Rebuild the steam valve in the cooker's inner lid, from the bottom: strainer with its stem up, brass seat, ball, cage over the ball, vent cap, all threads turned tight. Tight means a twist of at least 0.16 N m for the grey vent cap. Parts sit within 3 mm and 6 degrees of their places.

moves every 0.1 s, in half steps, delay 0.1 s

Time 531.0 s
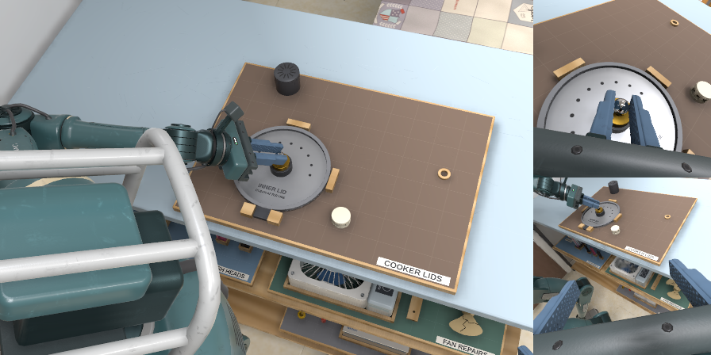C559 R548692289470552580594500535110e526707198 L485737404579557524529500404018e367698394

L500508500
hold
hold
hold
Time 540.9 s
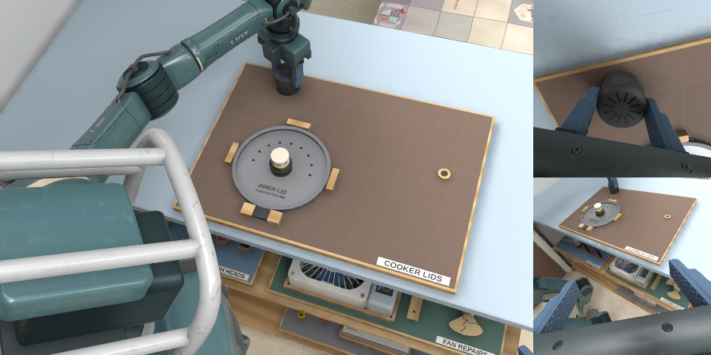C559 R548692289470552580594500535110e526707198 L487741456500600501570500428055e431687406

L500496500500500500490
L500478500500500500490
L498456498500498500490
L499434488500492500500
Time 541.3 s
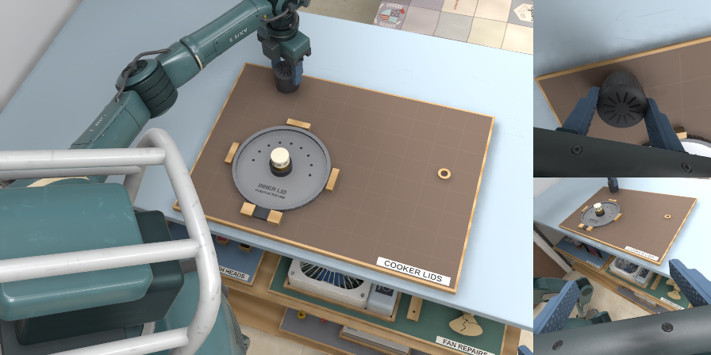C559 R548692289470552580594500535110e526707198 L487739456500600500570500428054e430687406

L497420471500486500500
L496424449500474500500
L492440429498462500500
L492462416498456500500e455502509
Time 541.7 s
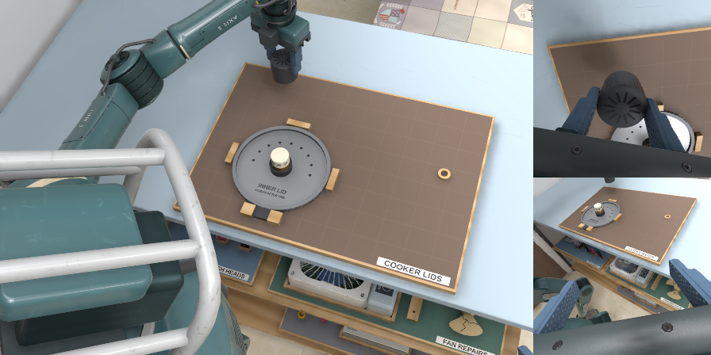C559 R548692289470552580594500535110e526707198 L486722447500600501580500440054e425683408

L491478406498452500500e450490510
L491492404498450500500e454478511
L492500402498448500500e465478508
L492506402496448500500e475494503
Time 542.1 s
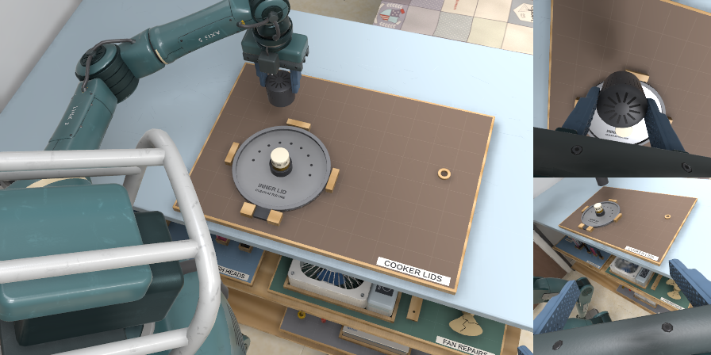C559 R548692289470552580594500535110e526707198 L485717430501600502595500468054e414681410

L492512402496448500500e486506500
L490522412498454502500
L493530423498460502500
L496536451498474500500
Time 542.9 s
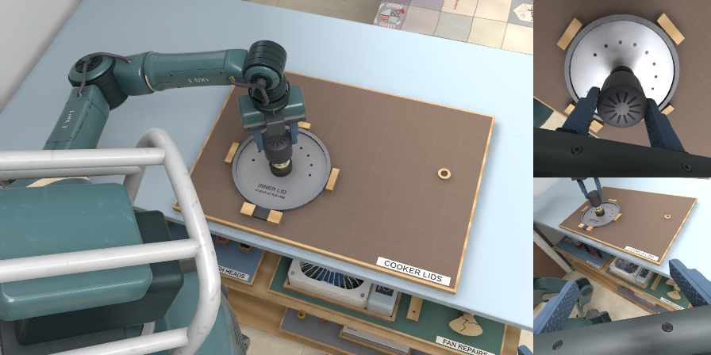C559 R548692289470552580594500535110e526707198 L483726403500600500599500517054e409685410

L500500500
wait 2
L500504498
L500512496502498500500
L500530496
L500546498
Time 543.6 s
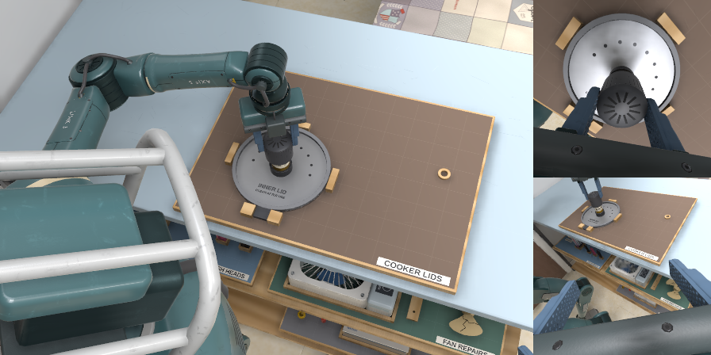C559 R548692289470552580594500535110e526707198 L483728403500600501598500518054e409686410

L500540500
L500524500
L500518500
L500514500
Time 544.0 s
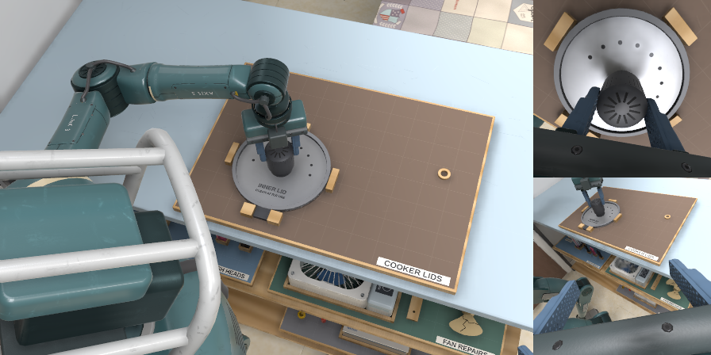C559 R548692289470552580594500535110e526707198 L483735402500600501598500518054e409689409

L500508500
hold
hold
L500504500500526500500
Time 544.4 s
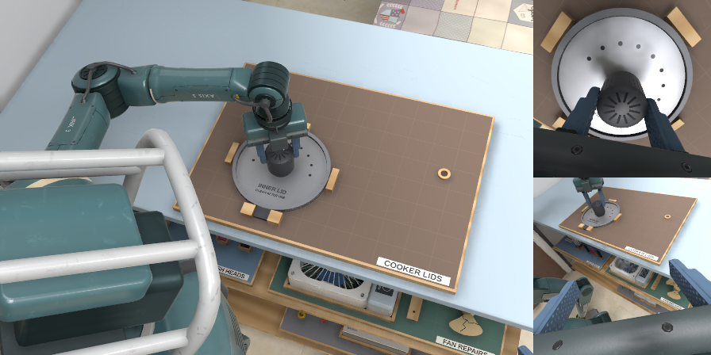C559 R548692289470552580594500535110e526707198 L483737403500600501598500518054e409690409

L500504500500552500500
L500504500500574500500
L500504498500592502500
L500504498500602502500
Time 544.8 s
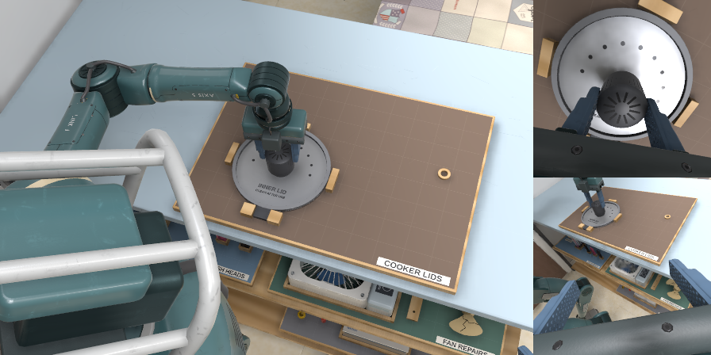C559 R548692289470552580594500535110e526707198 L483737403500600501597500475054e409689409

L500504500500602502500
L500504500500600502500
L498504500500602502500
L498504500500602502500
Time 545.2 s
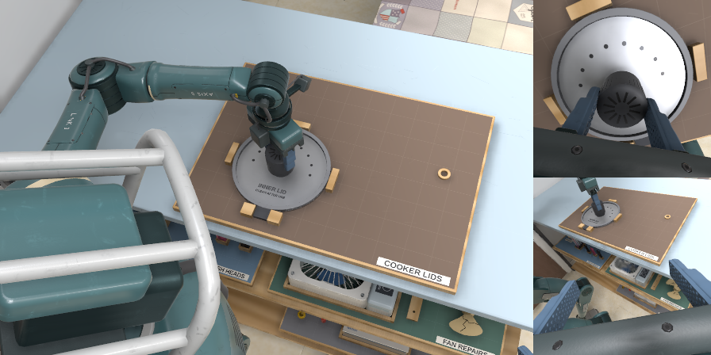C559 R548692289470552580594500535110e526707198 L483737403501600501552500415054e408687409

L498504500500600502500
L498504500502600502500
L498504500502596502500
L498504500502574502500
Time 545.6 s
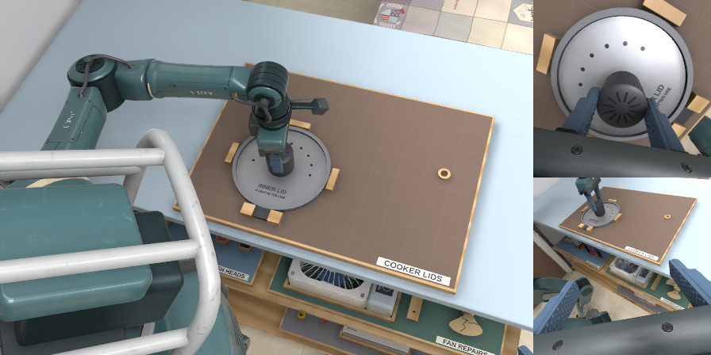C559 R548692289470552580594500535110e526707198 L484737402501600500480501402054e408686410

L498504500502548502500
L498504500502536502500
L500504500502534502500
L500504500502534502500
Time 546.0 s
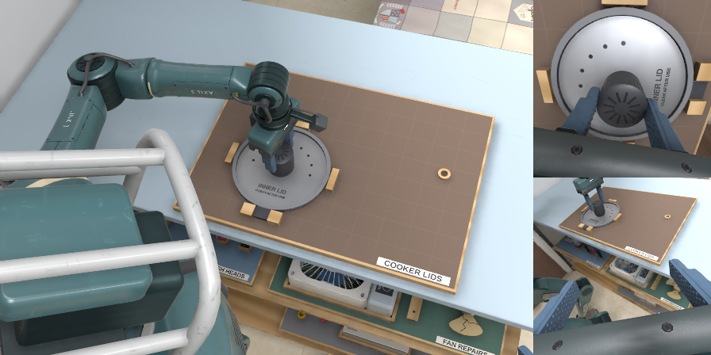C559 R548692289470552580594500535110e526707198 L483737402500600501446501416054e409685410

L498504500500540500500
L498504500500562500500e500490502
L500504500500586502500
L500504500500598502500
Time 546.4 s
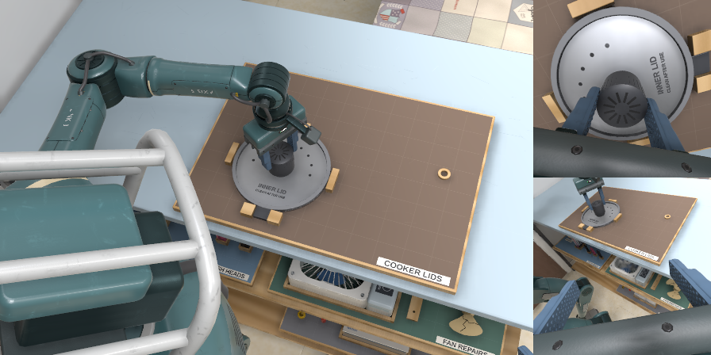C559 R548692289470552580594500535110e526707198 L483738402500600501422501437054e409684410

L500506500500600502500
L500506500500600502500
L500506500500600502500
L500506500500602502500
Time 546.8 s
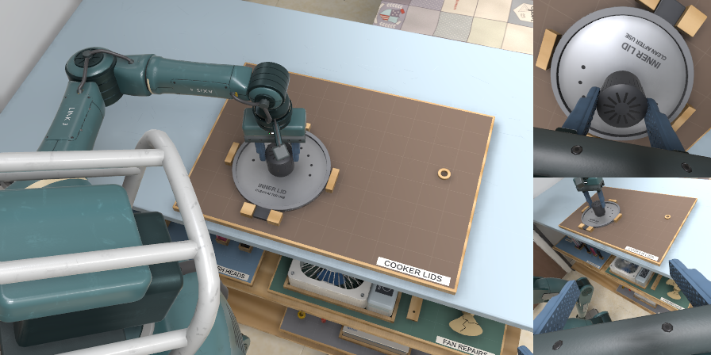C559 R548692289471552580594500535110e526707198 L483738402500600501401500516054e409682410

L500506500500602502500
L500506500500600502500
L500506500502600502500
L500506500502586502500
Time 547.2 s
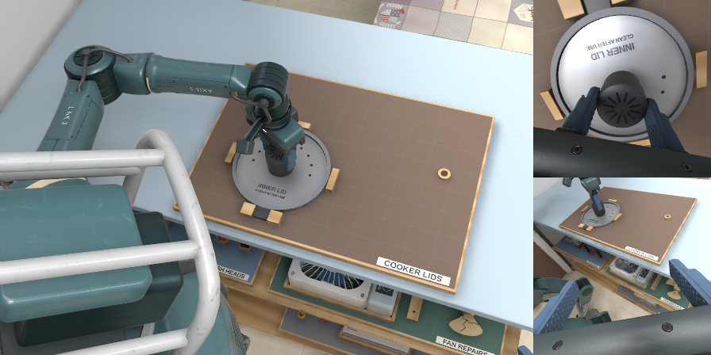C559 R548692289470552580594500535110e526708198 L483738402501600501439500579054e408681411

L500506500502570502500
L500504500502540502500
hold
hold
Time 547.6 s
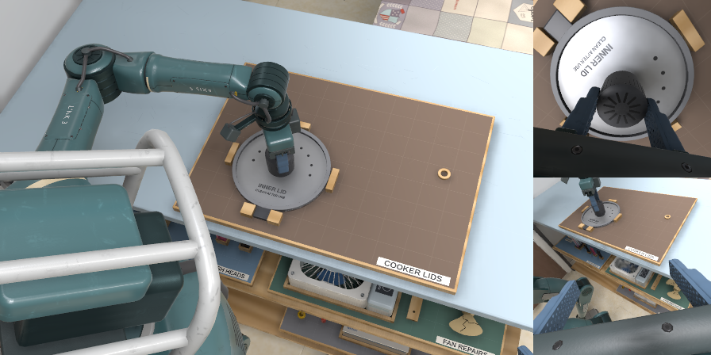C559 R548692289470552580594500535110e526708198 L483738402501600501476500597054e408681411

L500500500500500500500
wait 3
L500502500500498500510
L500504500502490502509
L500504500502468502500
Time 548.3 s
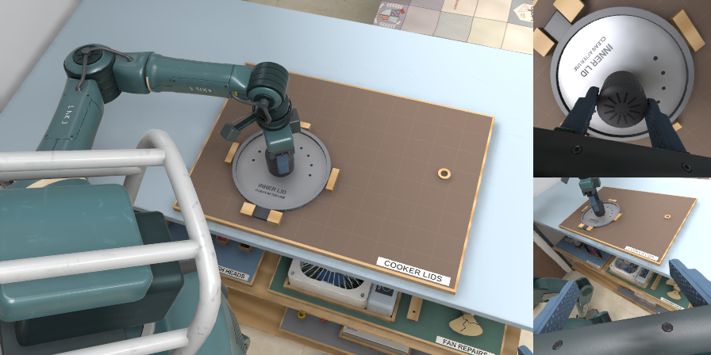C559 R548692289470552580594500535110e526707198 L483738402500600501475500597061e408681411

L500502500500442500500
L500500500500418498500
L500500500500404498500
L500500500500398500500
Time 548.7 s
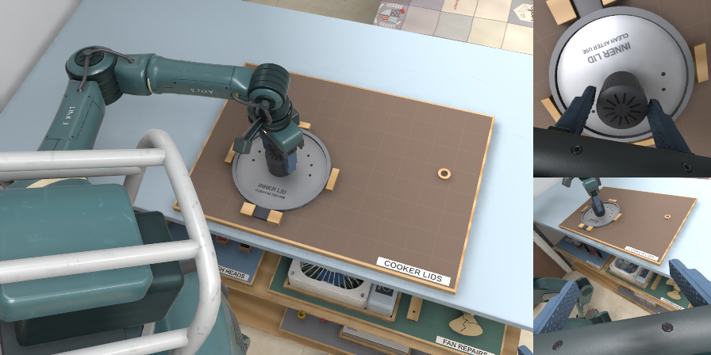C559 R548692289470552580594500535110e526707198 L483738402500600501432499573063e409682411

L500500500500396500500
L500500500500396500500
L498500500500396500500
L500500500502394500500
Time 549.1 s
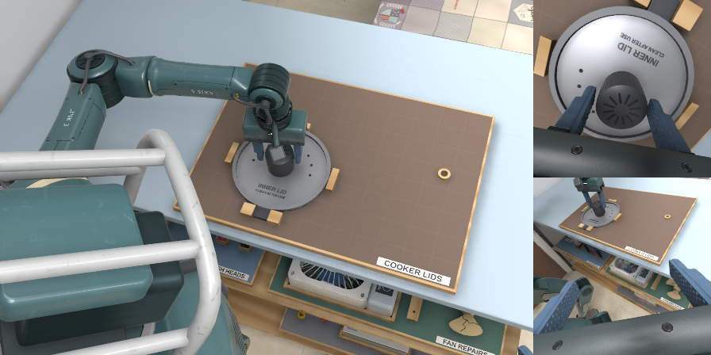C559 R548692289470552580594500535110e526707198 L483738402500600501400500503063e409684410

L500500500502396498500
L500500500500398498500
L500500500500398500500e500502500
L500502500500396500500
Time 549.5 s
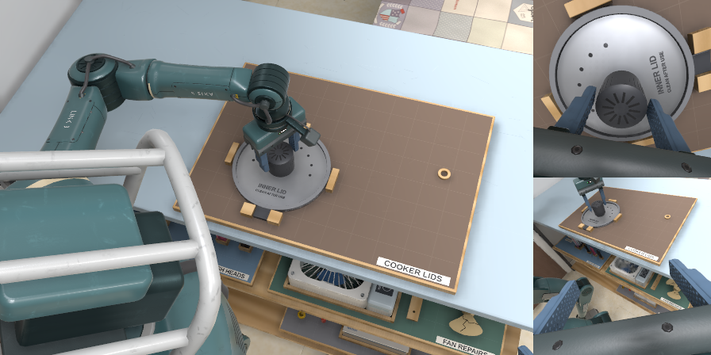C559 R548692289470552580594500535110e526707198 L483738402500600501428501431063e408685410

L500500500500396498500
L500500500500396498500
L500500500500396500500
L500500500500396500500
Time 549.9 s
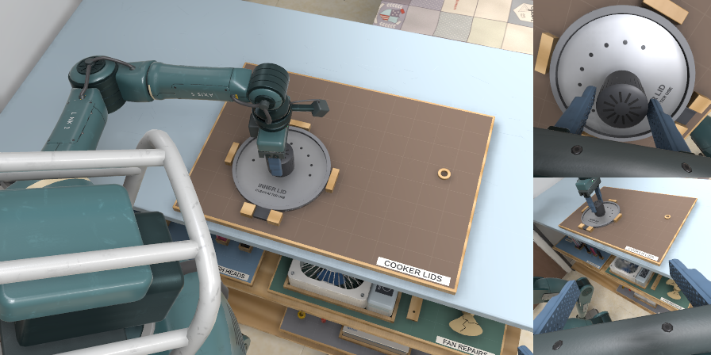C559 R548692289470552580594500535110e526708198 L483738402500600501499501400063e408687410

L500500500502398500500
L502500500502396500500
L502500500500400498500
L500500500500412498500
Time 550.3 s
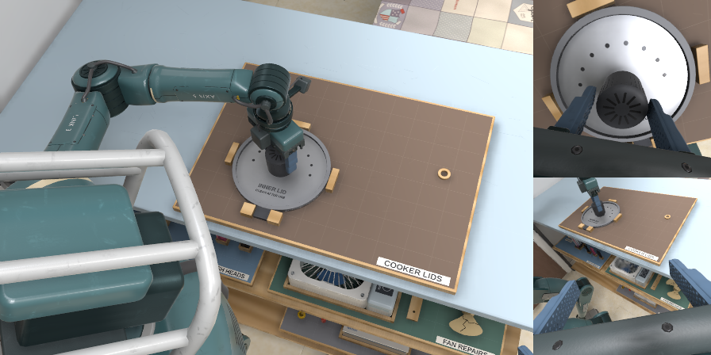C559 R548692289470552580594500535110e526708198 L483738402500600501569501428063e409689409

L498500500500430500500
L500500498500462500500
hold
L500500500
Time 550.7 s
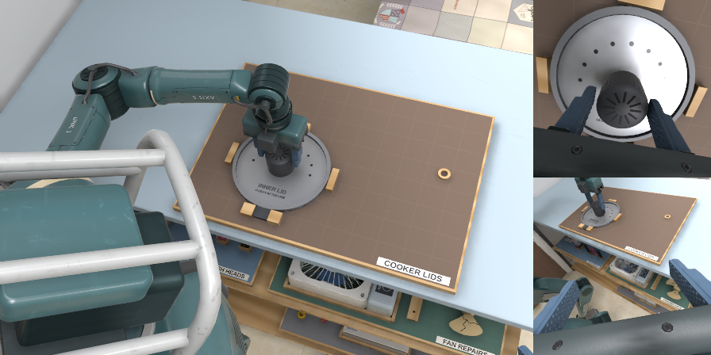C559 R548692289470552580594500535110e526708198 L483738402500600501593500463063e409691409

hold
L500500500500500500460
L500500500500504500460
L500500500500512500460
L500500500500534500460
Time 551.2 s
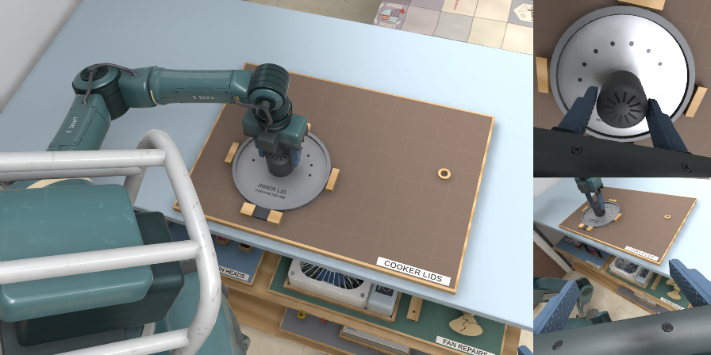C559 R548692289470552580594500535110e526708198 L483738402500600501593500462055e409691409

L500500500500560500490
L500500500500582502490
L500500500500596502490e502482504
L500500500500602502500
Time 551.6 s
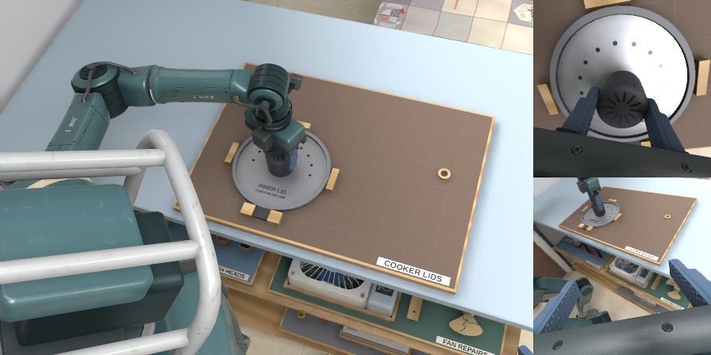C559 R548692289470552580594500535110e526708198 L483738402500600501575501434054e409689409

L500500500500604502500
L500500500500604502500
L500500500500604502500
L500502498500606502500
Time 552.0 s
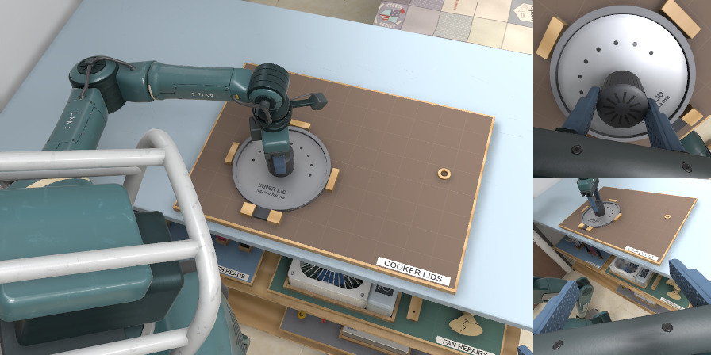C559 R548692289470552580594500535110e526708198 L483738402500600501498501400054e409687410

L500502498500604502500
L500502498500604502500
L500502498500598502500
L500502498500574502500
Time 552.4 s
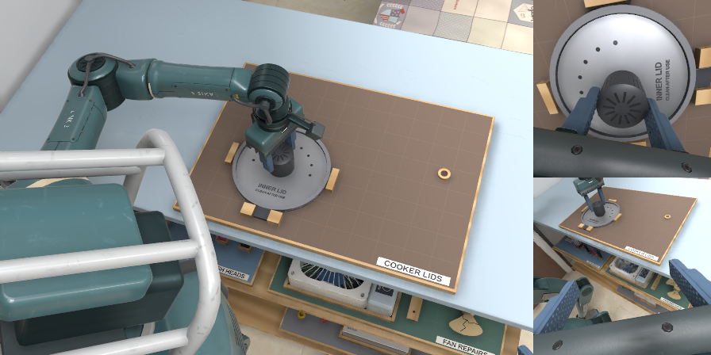C559 R548692289470552580594500535110e526708198 L483739403500600501427501431054e409685410

L500500498500548502500
L498500498500536502500
L498500498500534502500
L498500498500534502500
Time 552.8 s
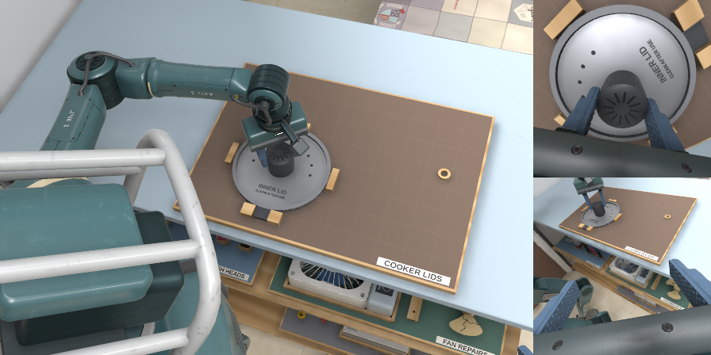C559 R548692289470552580594500535110e526708198 L483739403500600502405501469054e408684410

L498500498500540502500
L500502500500564502500
L498502500500590502500
L498502500500600504500
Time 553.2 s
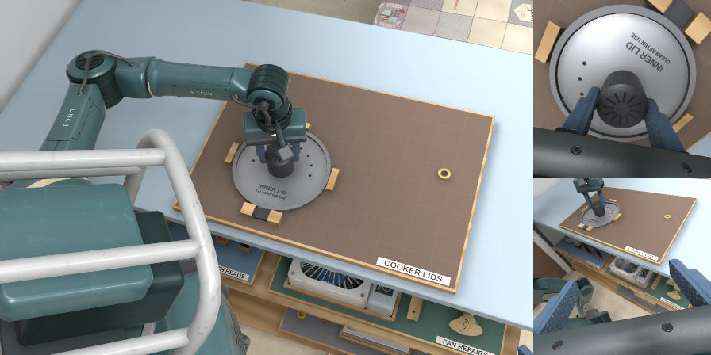C559 R548692289470552580594500535110e526708198 L483739402501600501400501505054e408684410

L498502500500602504500
L498502500500602504500
L498502500502600504500
L498502500502588502500
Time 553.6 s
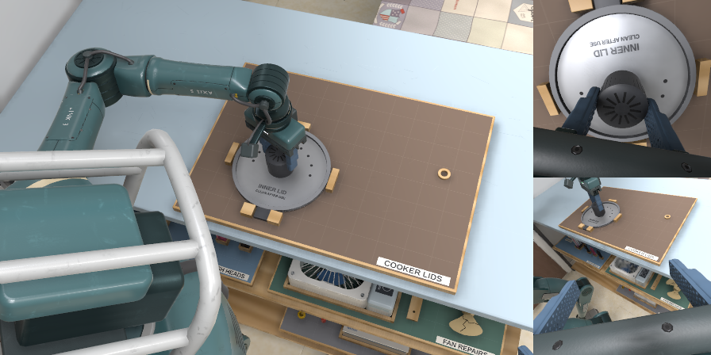C559 R548692289470552580594500535110e526708198 L484739402501600500432500573054e408683410

L498502500502570502500
L498502500502538502500
hold
hold
